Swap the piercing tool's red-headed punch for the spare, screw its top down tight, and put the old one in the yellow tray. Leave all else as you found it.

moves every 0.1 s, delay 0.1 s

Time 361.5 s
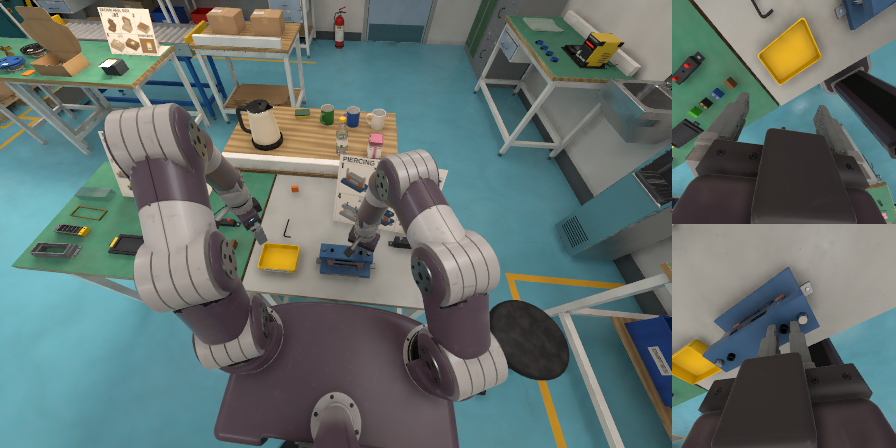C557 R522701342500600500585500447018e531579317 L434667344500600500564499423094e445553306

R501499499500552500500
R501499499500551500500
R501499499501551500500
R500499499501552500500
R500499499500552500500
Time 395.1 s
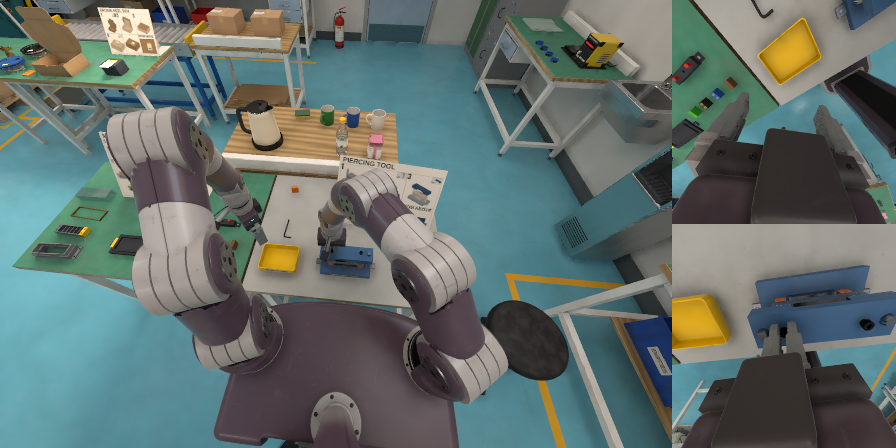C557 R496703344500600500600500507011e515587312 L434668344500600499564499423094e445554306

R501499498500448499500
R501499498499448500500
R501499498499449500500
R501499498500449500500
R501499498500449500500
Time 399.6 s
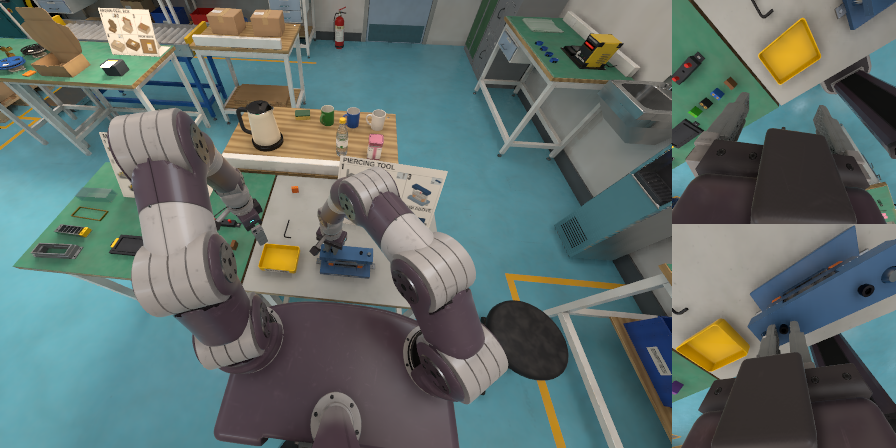C557 R496702344501600500587499450018e515585312 L434669344500600500564499423094e445554306

R501499499501552501500
R501499499501552500500
R500499499500552500500
R500499499500552500500
R501499499500553500500
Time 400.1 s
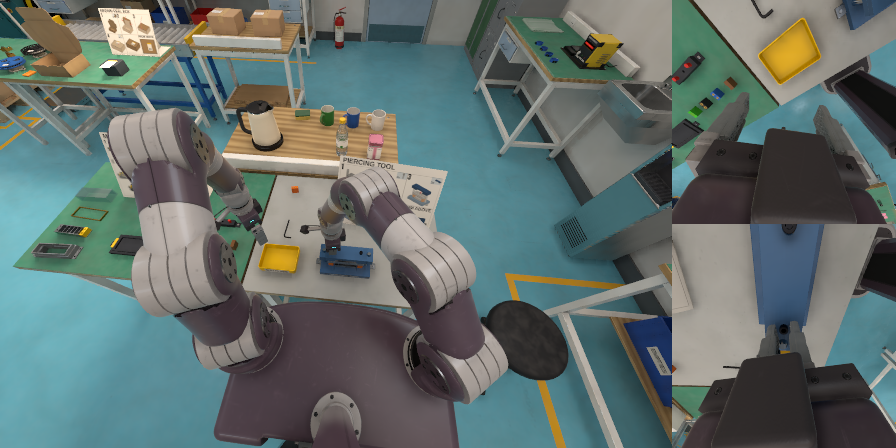C557 R496702344500600500505500400018e515585313 L434669344500600500564499423094e445554306

R501500499500550500500
R501502499501538500500
R501505499501524500500
R501503499500511500500
R501500499500503500500
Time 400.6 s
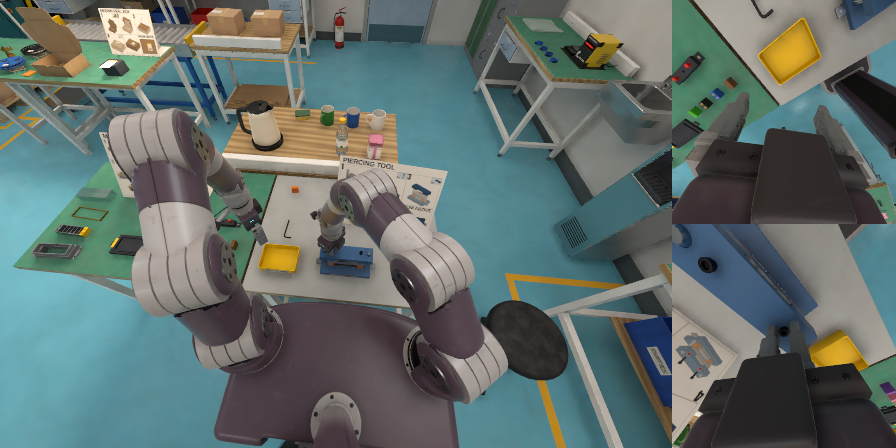C557 R496703344500600500438500421018e515586313 L434669344500600500564499423094e445554306

hold
hold
R501499499500500501481
hold
hold
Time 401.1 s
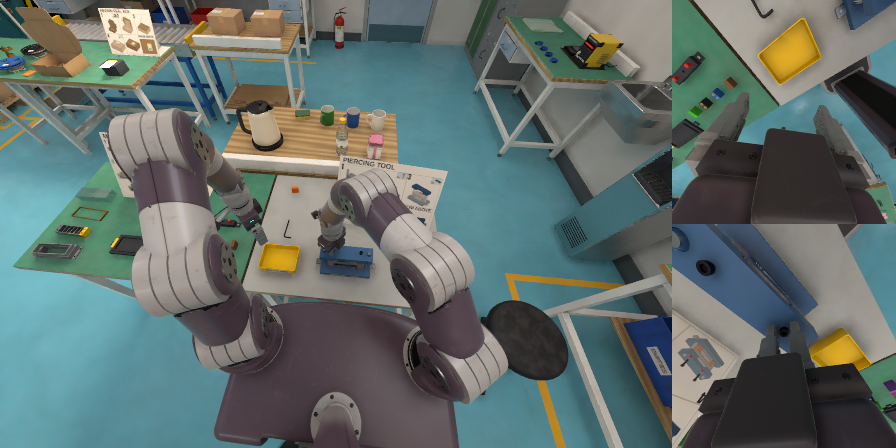C557 R496703344500600500437500422012e515587313 L434669344500600500564499423094e445554306

hold
R501500498500496500500
R501500498500478500500
R501500498500458500500
R501500498500450500500
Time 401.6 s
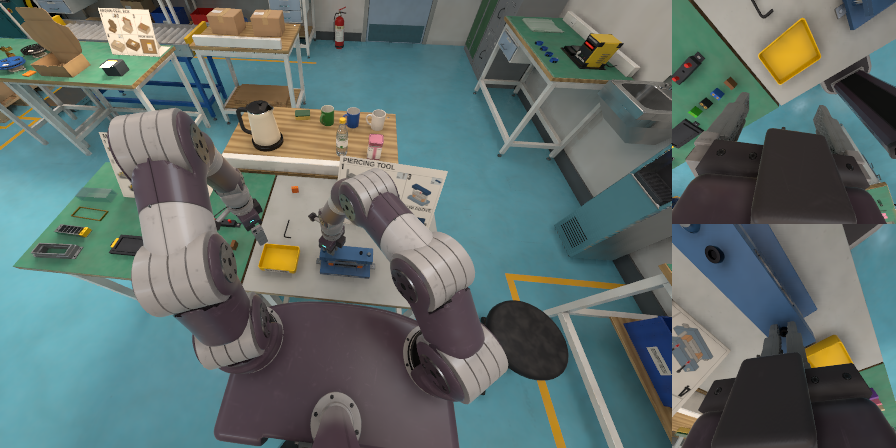C557 R496703344500600500458500409012e515587313 L434669344500600499564499423094e445554306

R501500498500449500500
R501499498500449500500
R501499498500449500500
R501499498500449500500
R501499498500448500500
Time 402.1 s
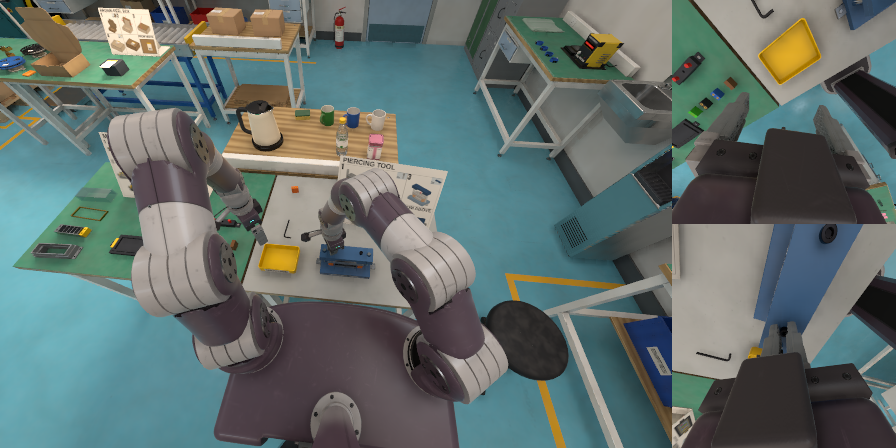C557 R496703344500600500552500415012e515586313 L434669344500600499564499423094e445554305

R501499498500448499500
R501499498500449499500
R501499498500449500500
R501499498499449500500
R501499498499449500500
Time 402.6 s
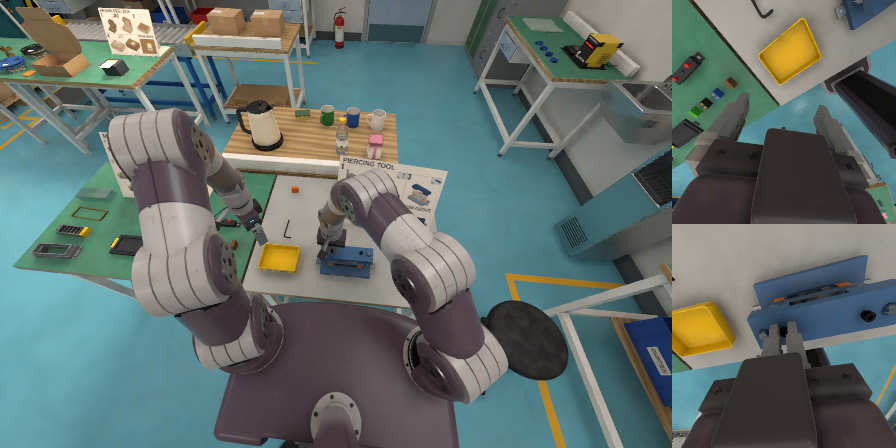C557 R496703344500600501600500497012e515586312 L434669344500600499564499423094e445554306

R501499499500449500500
R501499499500449500500
R501499499500448500500
R501499499500448500500
R501499499500449499500
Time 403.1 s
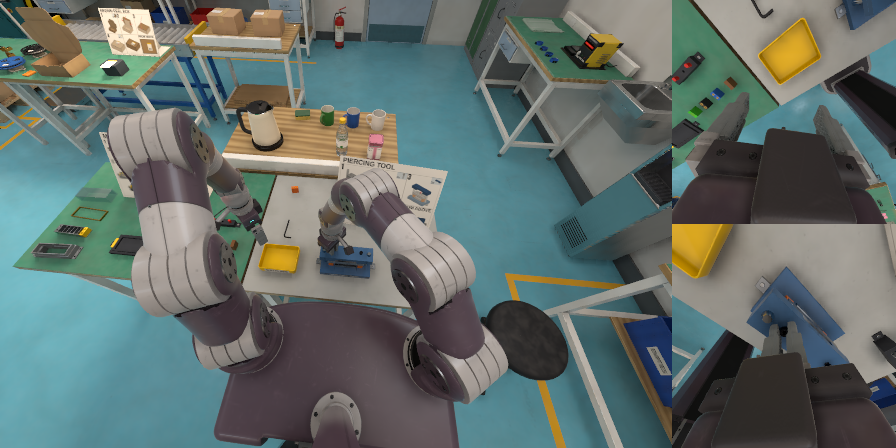C557 R496703344500600500557500582012e515586313 L434669344500600500564499423094e445554306

R501499499500449500500
R500499498500449500500
R500499498500449500500
R501499498500448500500
R501499498500448500500
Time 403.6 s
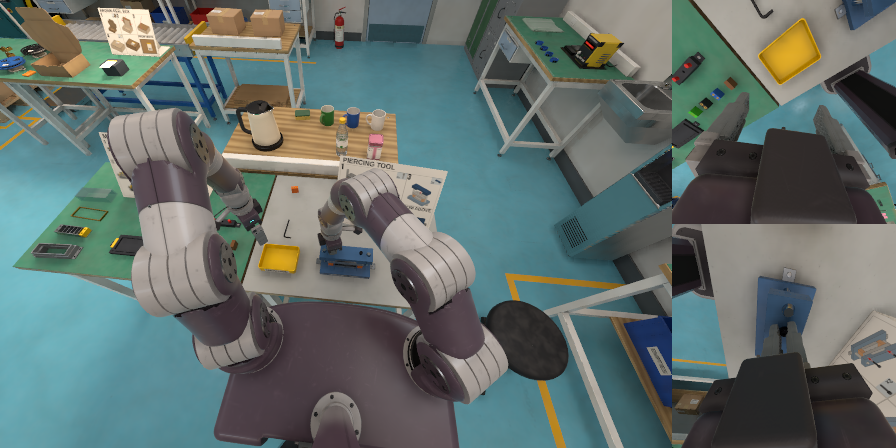C557 R496703344500600500463500593012e515586312 L434669344500600499564499423094e445554305

R501499498500449500500
R501499498500449500500
R501499498500449500500
R501499498500449500500
R501499498500452500500
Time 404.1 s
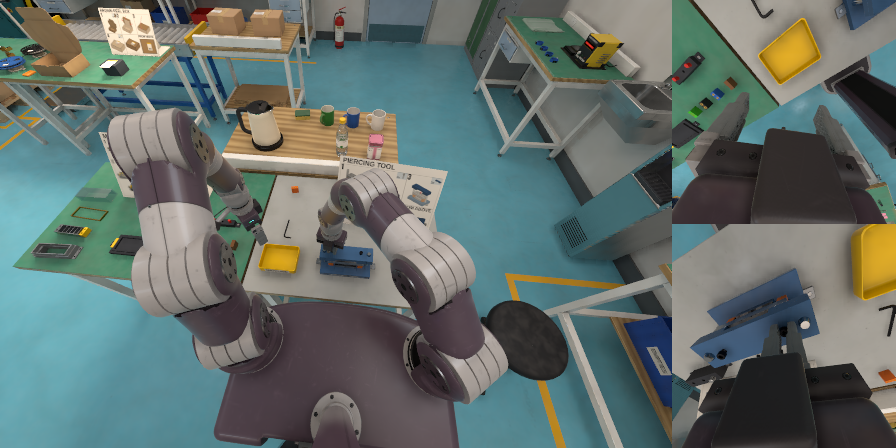C557 R496703344500600500402500520012e515586312 L434669344500600499564499423094e445554305

R501499498500470500500
hold
hold
hold
R501499498500500500510
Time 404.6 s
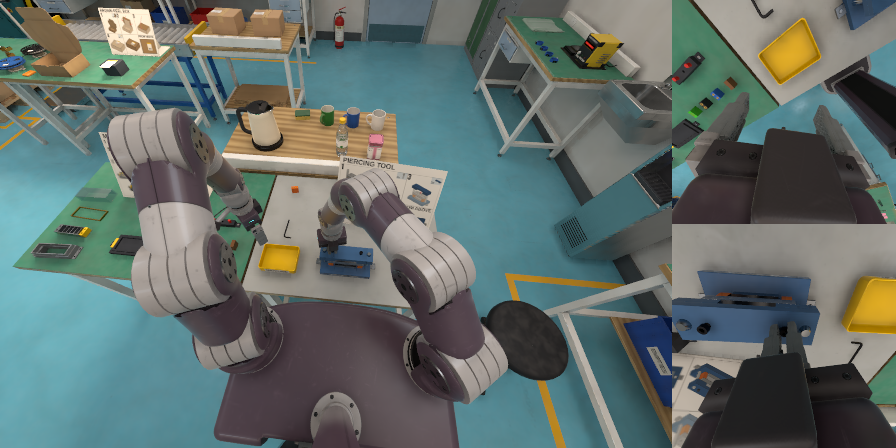C557 R496703344500600500401500483012e515586312 L434669344500600499564499423094e445554305

R501499498500500500507
hold
hold
R501498500500505500500
R501496500500513500500
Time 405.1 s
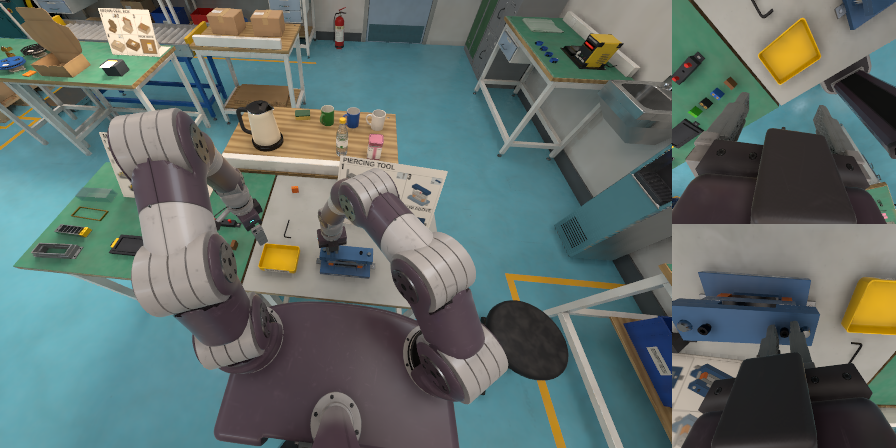C557 R496703344500600500401500484019e515586313 L434669344500600500564499423094e445554306

R500495499500525500500
R500497498500540500500
R501499499500549500500
R501499499500552500500
R501499499500553500500
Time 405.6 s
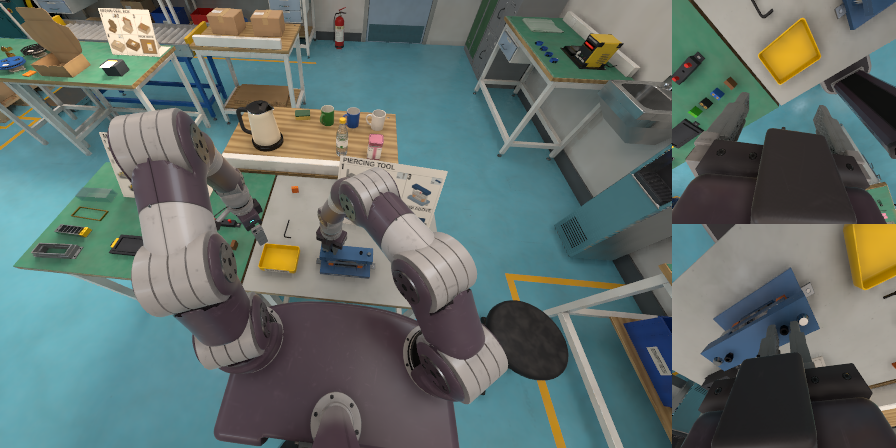C557 R496702344500600500413500550019e515585312 L434669344500600500564499423094e445554306

R501500499500552500500
R501500499501552500500
R501499499501553500500
R501499499500553500500
R501499499500552500500
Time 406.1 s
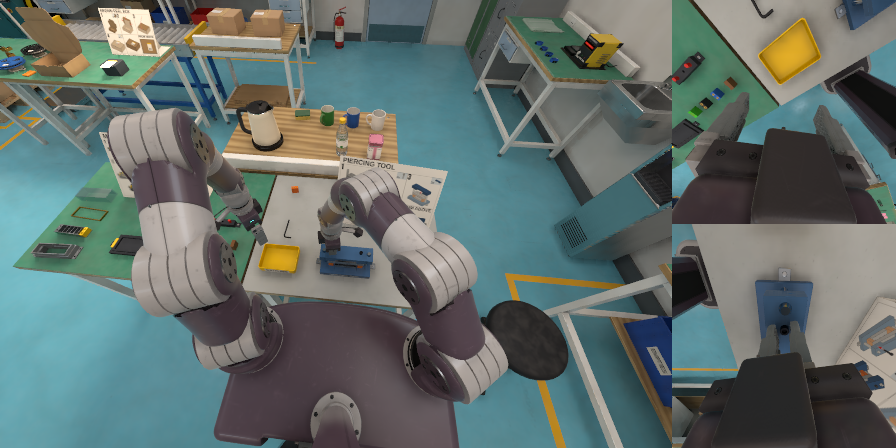C557 R496702344500600500497500600019e515585312 L434669344500600500564499423094e445554306

R501499499500552501500
R501499499500552501500
R501499499500552500500
R500499499500552500500
R500499498500553500500
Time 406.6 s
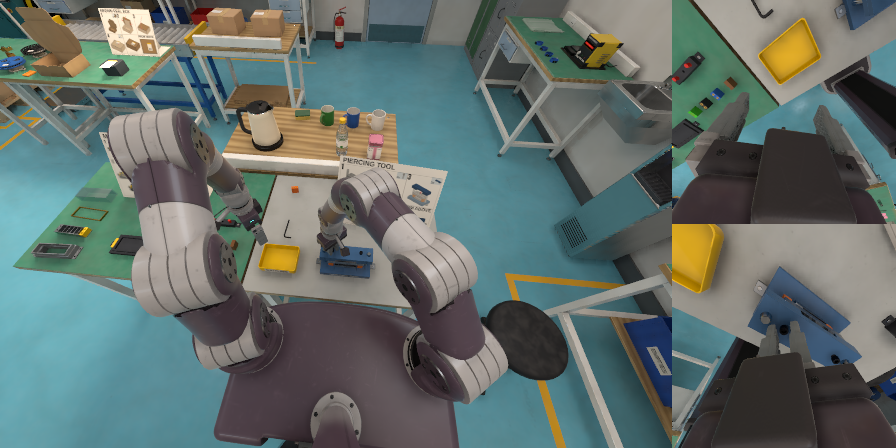C557 R496702344500600500583500556019e515586312 L434669344500600499564499423094e445554306

R501499498500553500500
R501499499500552500500
R501499499501552500500
R501499499501552500500
R501499499500552501500
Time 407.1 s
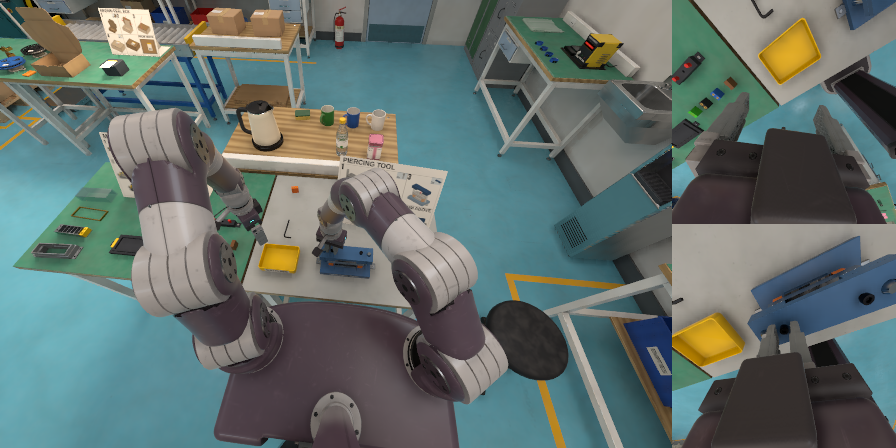C557 R496702344501600500592499460019e515586312 L434669344500600499564499423094e445554306

R501499499500553501500
R501499499500553500500
R501499499500552500500
R500500499501552500500
R500500499501552500500
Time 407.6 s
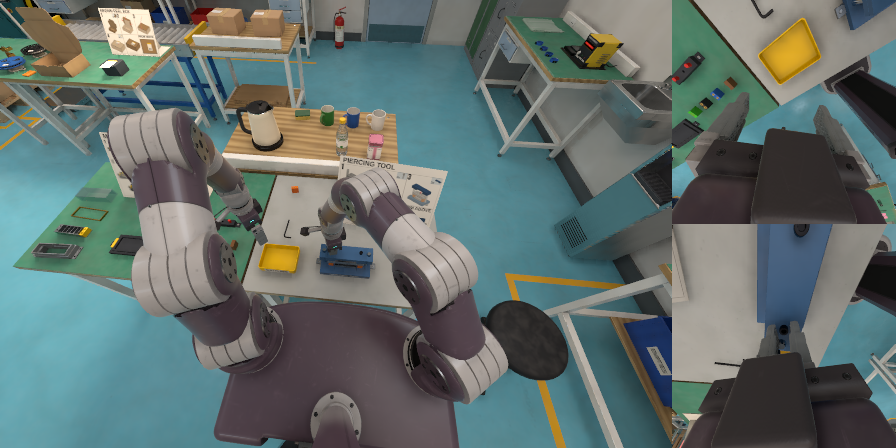C557 R496702344500600500514500401019e516586312 L434669344500600499564499423094e445554306

R501499499500552500500
R501500499500545500500
R501503499501531500500
R501504499501517500500
R501501499500507500500
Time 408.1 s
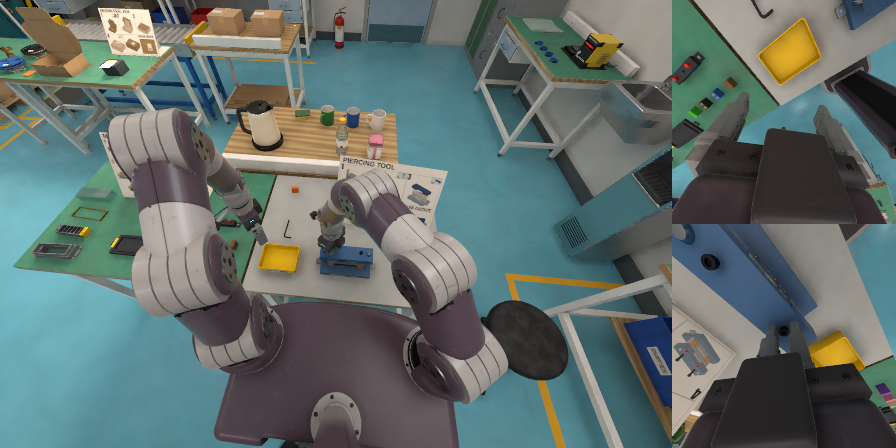C557 R496703344500600500440500420019e515586312 L434669344500600500564499423094e445554306

hold
R501499499
R501499498500499500481
hold
hold
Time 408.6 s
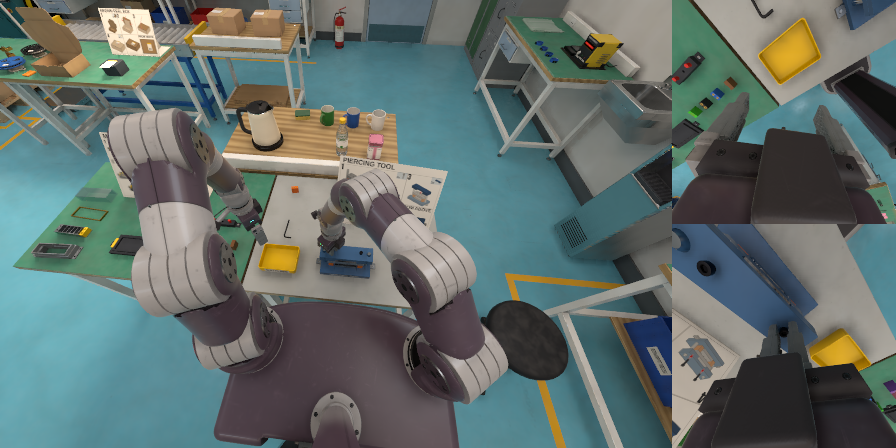C557 R496703344500600500438500422012e515587312 L434669344500600499564499423094e445554306

hold
R501499499500497500500
R501499499500478500500
R500499499500458500500
R500499499500450500500
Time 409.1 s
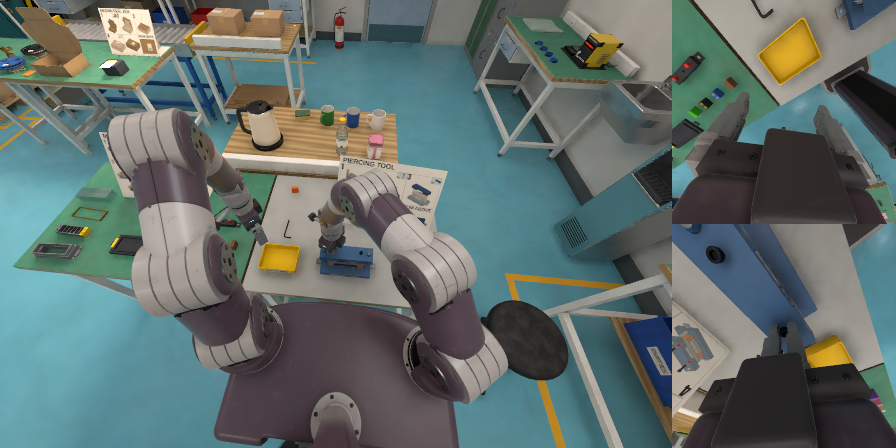C557 R496703344501600500458500409012e515587312 L434669344500600500564499423094e445554306

R500499498500449500500
R500499498500449500500
R500499498499449500500
R500499498499449500500
R501499498499449500500
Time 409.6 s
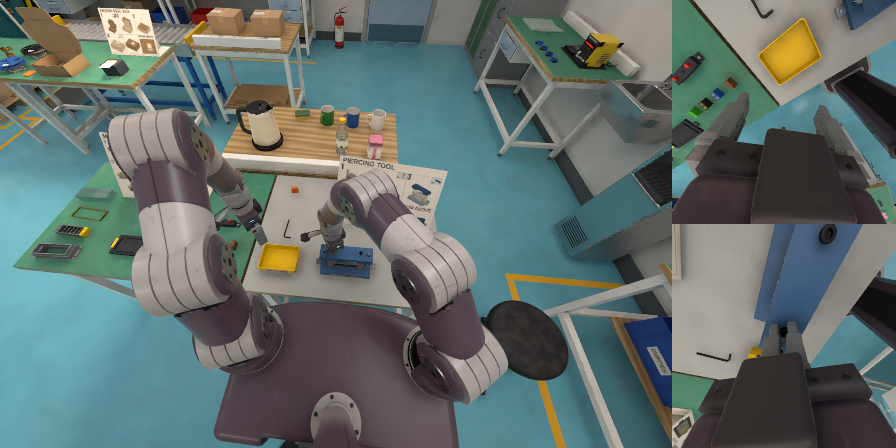C557 R496703344501600500552500415012e515587312 L434669344500600499564499423094e445554305

R501499498499449500500
R501499498499449500500
R501499498500448500500
R501499498500448500500
R501499498499449500500
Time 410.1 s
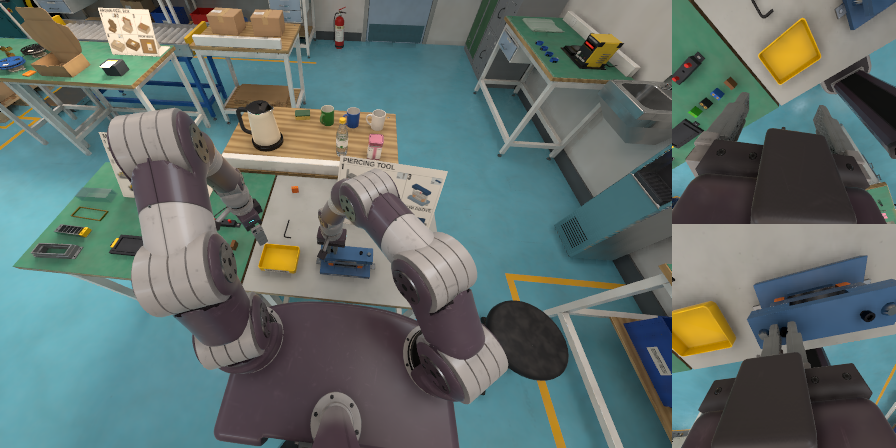C557 R496703344500600501600500497012e515586312 L434669344500600499564499423094e445554305

R501499498499449500500
R501499498500449500500
R501499498500449500500
R501499498500449499500
R501499498500449499500
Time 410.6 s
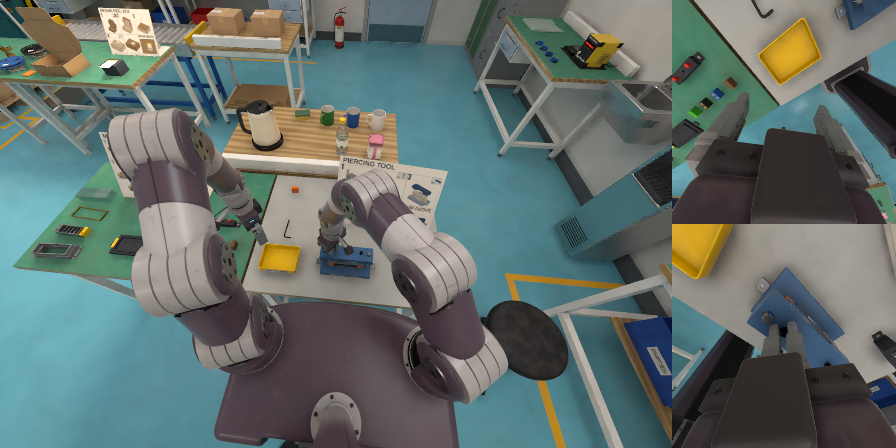C557 R496703344500600500557500582012e516586312 L434669344500600499564499423094e445554305

R501499498500448500500
R501499498500448500500
R501499498500449500500
R501499498500449500500
R501499498500449500500
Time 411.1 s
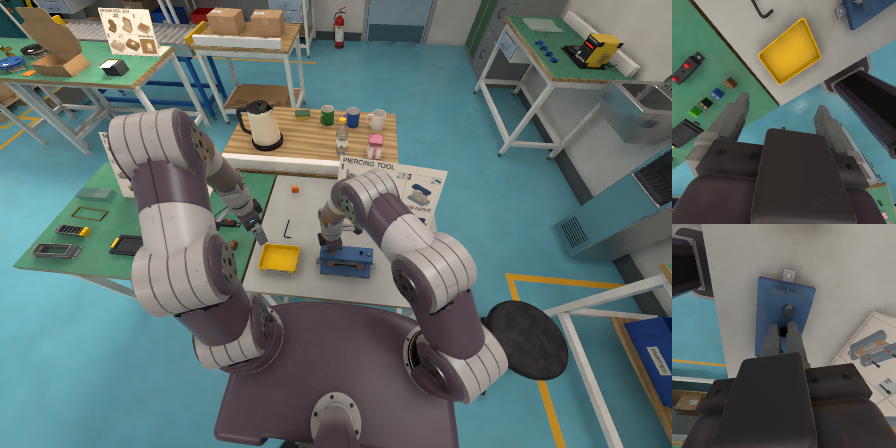C557 R496703344500600500463500593012e515586312 L434669344500600499564499423094e445554305

R501499498500449500500
R501499499500449500500
R501499499500449499500
R501499499500449499500
R501499499500452500500
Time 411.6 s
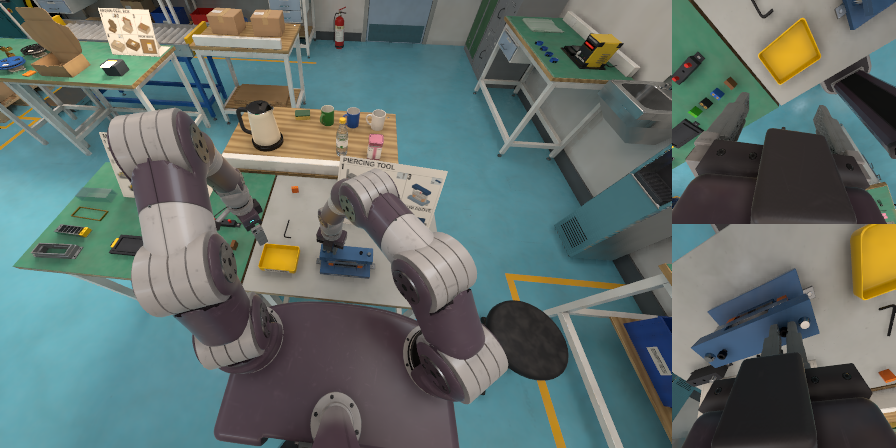C557 R496703344501600500402500520012e515586312 L434669344500600500564499423094e445554306

R501499499500470500500
R501499499500490500500
hold
hold
R501499499500500500510
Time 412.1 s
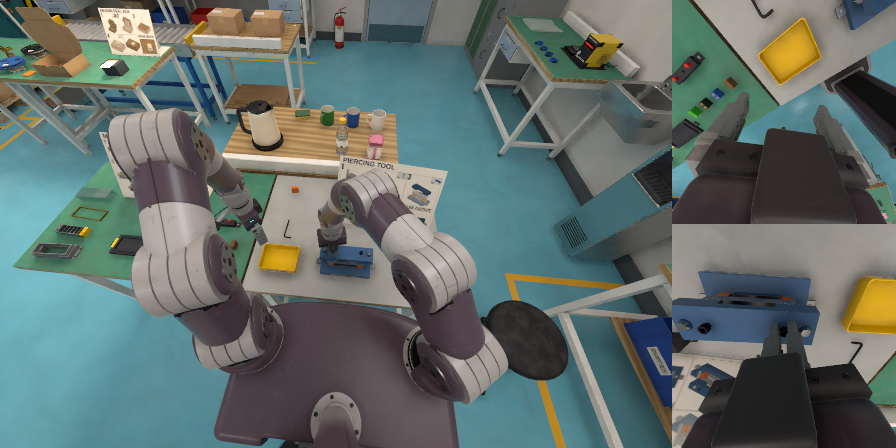C557 R496703344500600500401500484012e515586312 L434669344500600500564499423094e445554306

R501499499500500500507
hold
hold
R500499499500502500500
R500497499500508500500
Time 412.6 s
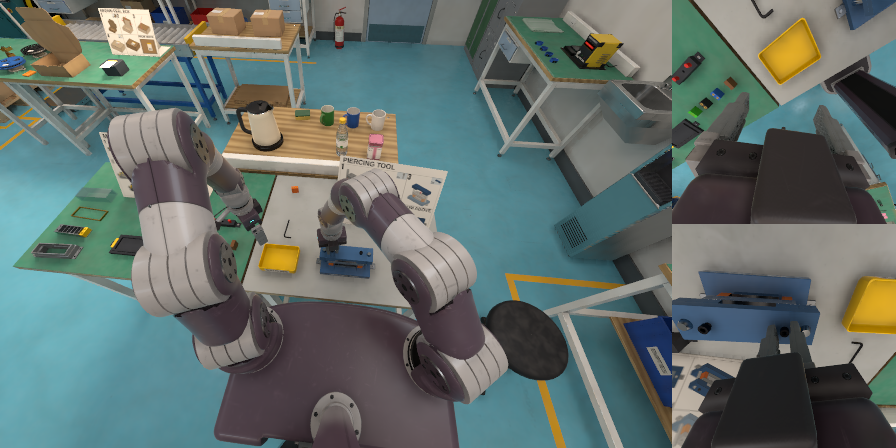C557 R496703344501600500401501484019e515586312 L434669344500600500564499423094e445554306

R501496498500517501500
R501497498500533501500
R501498499500546500500
R501499500500551500500
R501499499500552500500
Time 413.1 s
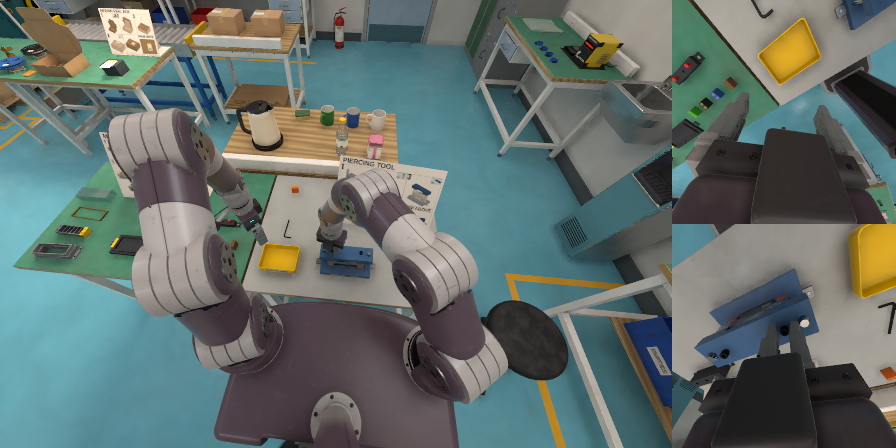C557 R496702344500600500409500541019e516586312 L434669344500600500564499423094e445554306

R501499499500553500500
R500499499500553500500
R500499499500552500500
R501499499500552500500
R501499499500552500500
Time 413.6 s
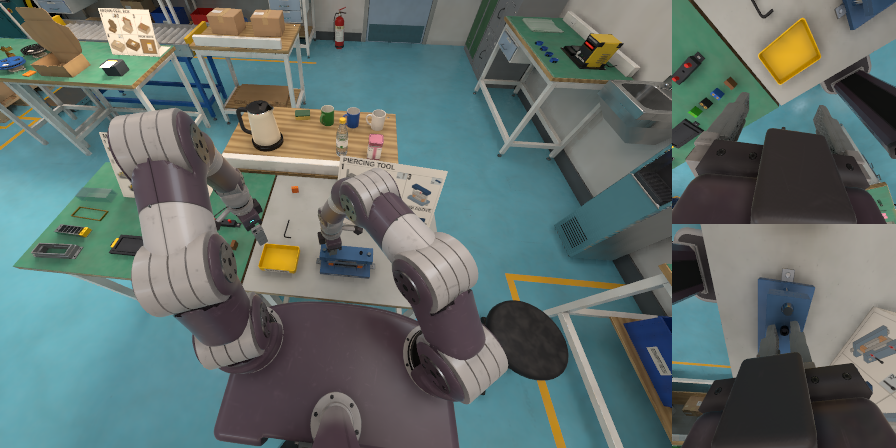C557 R496702344500600500486500599019e516586312 L434669344500600500564499423094e445554306

R501499499500553500500
R501499499500553500500
R501499499500552500500
R501499499500552500500
R501499499500552500500
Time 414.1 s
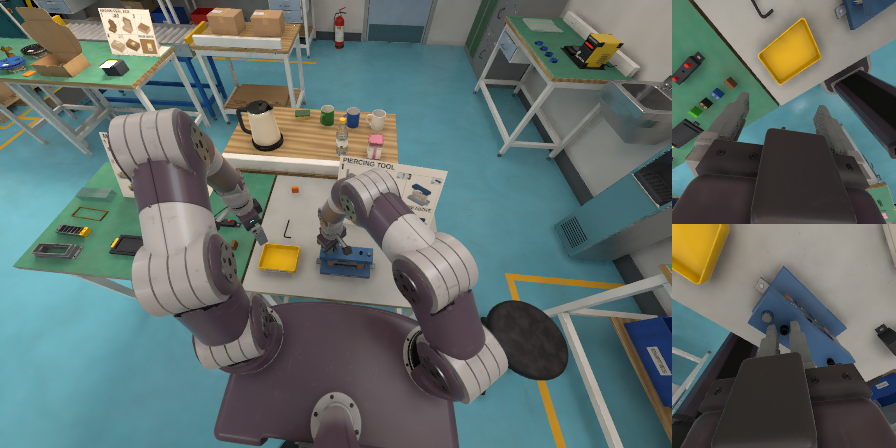C557 R496702344500600500577500564019e516586312 L434669344500600500564499423094e445554306

R501500499501552500500
R501500499501552500500e498498503 Le500500500
R501499498500552500500
R501499499500553501500
R500499499501553501500
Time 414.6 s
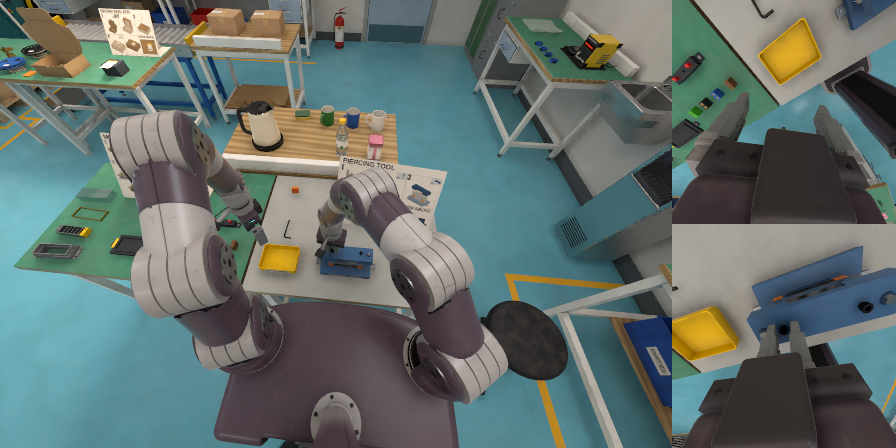C557 R496702344501600500595499469019e515586313 L434669344500600500564499423094e445555306

R500499499500552500500
R501499499500552500500
R501499499501552500500
R501499499501552500500
R501499499500553501500
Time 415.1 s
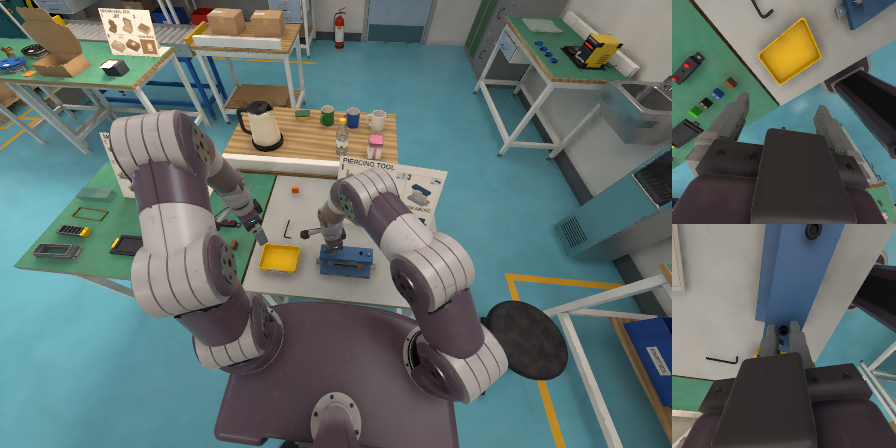C557 R496702344501600500525500403019e515586313 L434669344500600500564499423094e445555306

R501499499500553501500
R500499499500550500500
R500501499501538500500
R501503499501524500500
R501502499500511500500
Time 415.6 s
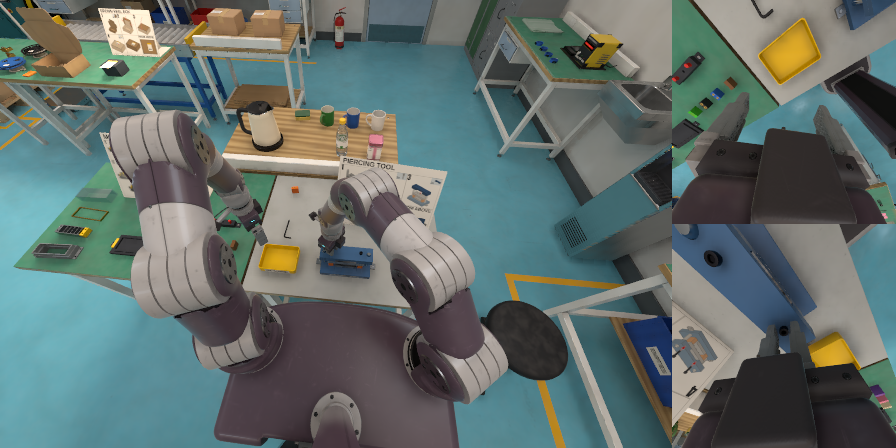C557 R496703344500600500442500418019e515586313 L434669344500600500564499423094e445555306

R501500499500503500500
hold
hold
R501499499500500500481
hold
hold
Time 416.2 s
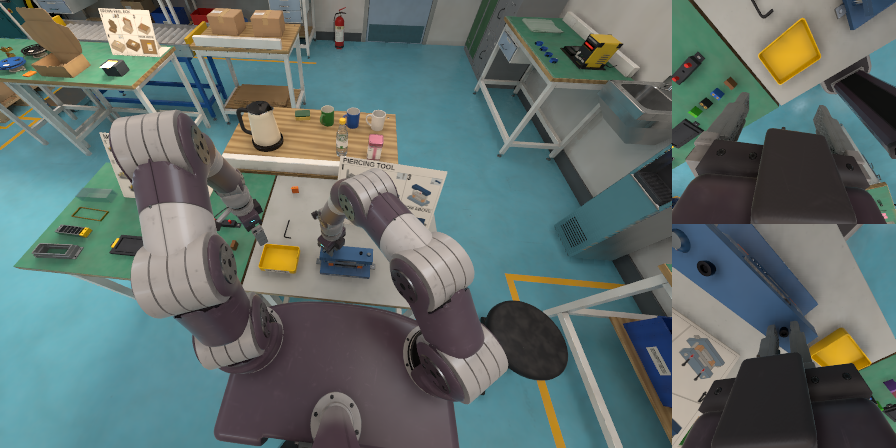C557 R496703344500600500437500422015e515587313 L434669344500600500564499423094e445555306

hold
R501499498500496500500
R501499498500477500500
R501499498500458500500
R501499498500451500500
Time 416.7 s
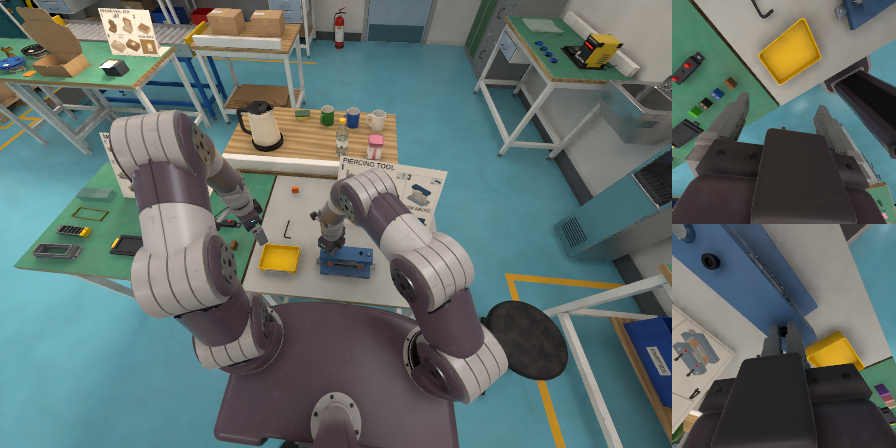C557 R496703344500600500450500413011e515586313 L434669344500600499564499423094e445555306

R501499498500449500500
R501499498500449500500
R501499498500449500500
R501499498500449500500
R501499498500449499500
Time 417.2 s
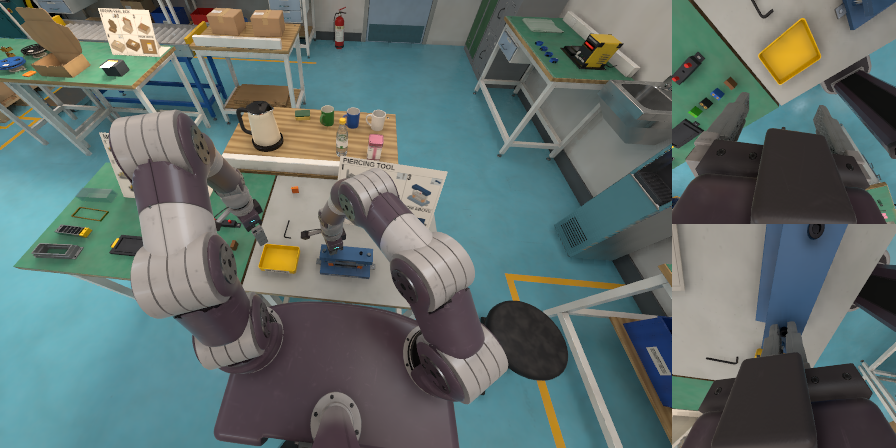C557 R496703344500600500543500410011e515586313 L434669344500600499564499423094e445555305

R501499498500448499500
R501499498499448500500
R501499498499449500500
R501499498500449499500
R501499498500449499500
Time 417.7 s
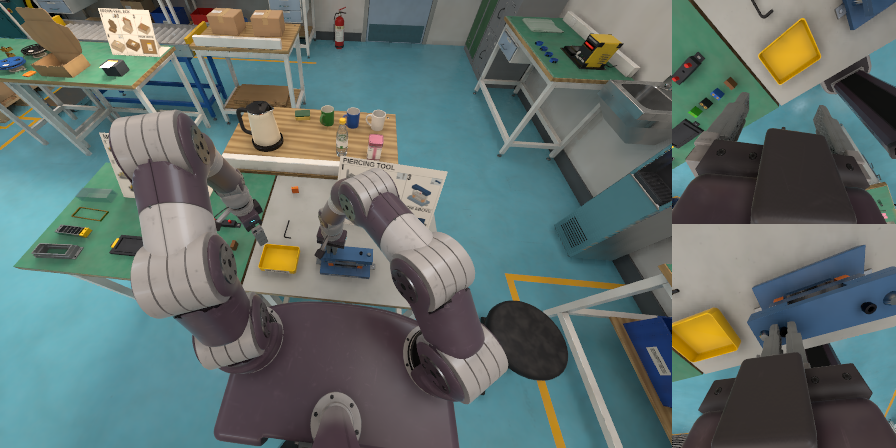C557 R496703344500600500599500487011e515586313 L434669344500600499564499423094e445555305

R501499498499449500500
R501499498499449500500
R501499498500449499500
R501499498500448500500
R501499498500448500500
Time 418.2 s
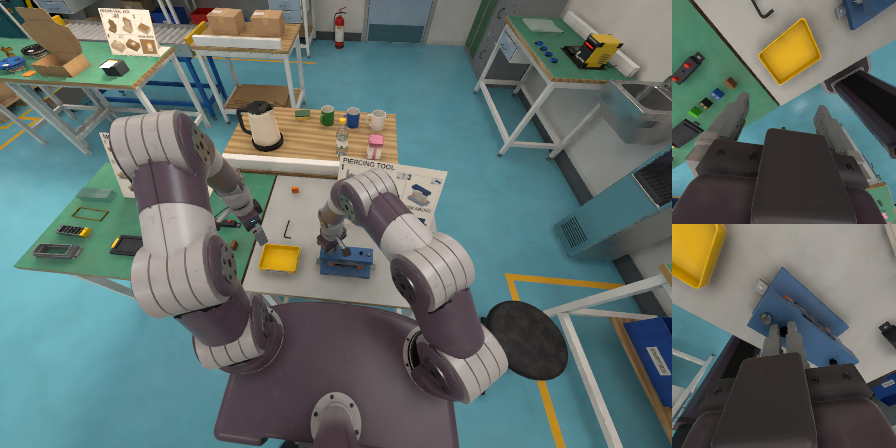C557 R496703344500600500566500576011e515586313 L434669344500600499564499423094e445555305

R501499498500449500500
R501499498500449500500
R501499498500449499500
R501499498500449499500
R501499498500449500500
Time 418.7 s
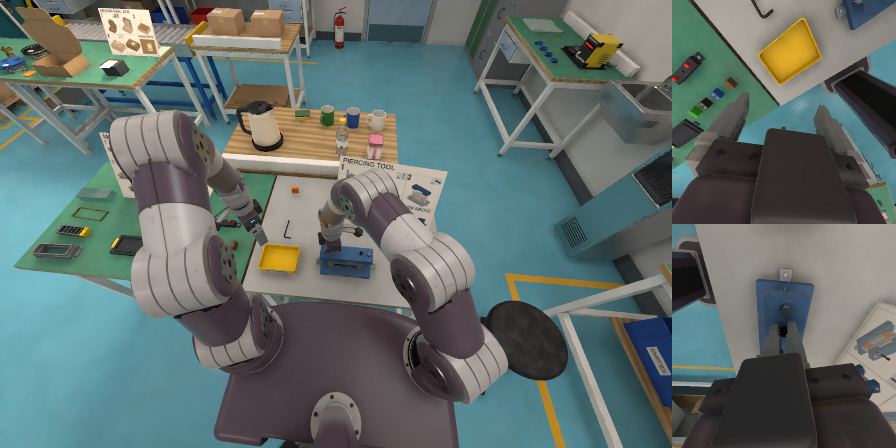C557 R496703344500600500472500596011e515586313 L434669344500600499564499423094e445555305

R501499498500448500500
R501499498500448500500
R501499498499449500500
R501499498499449500500
R501499498500452500500
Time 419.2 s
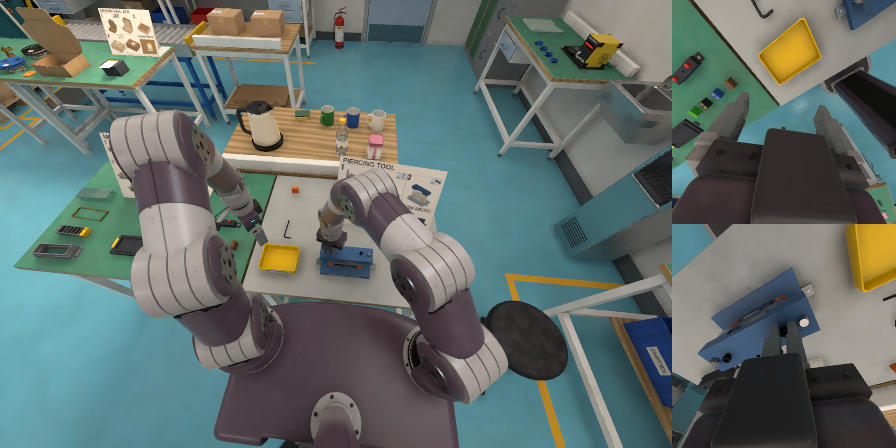C557 R496703344500600500404500529011e515586313 L434669344500600499564499423094e445555305

R501499498500471500500
R501499498500490500500
hold
hold
R501499498500501500510
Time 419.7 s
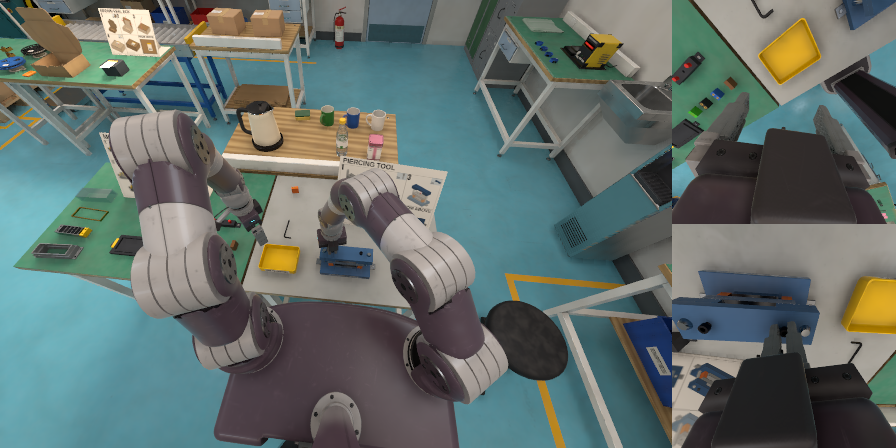C557 R496703344500600500401500483011e515586312 L434669344500600499564499423094e445555305

R501499498500501500507
R500499500500502500500
R500498500500508500500
R501496500500518500500
R501497499500533500500
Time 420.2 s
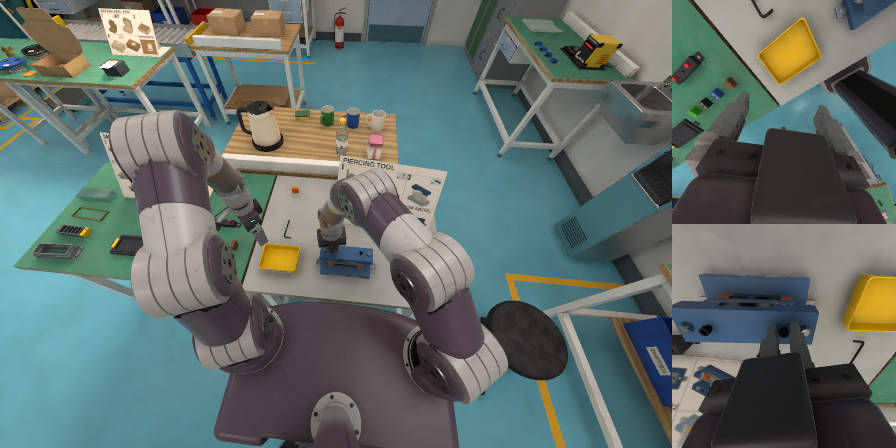C557 R496703344500600500401500489018e515586313 L434669344500600500564499423094e445555306

R501498499500546500500
R501499499501551500500
R501499499501553500500
R501499499500553501500
R501499499500552501500
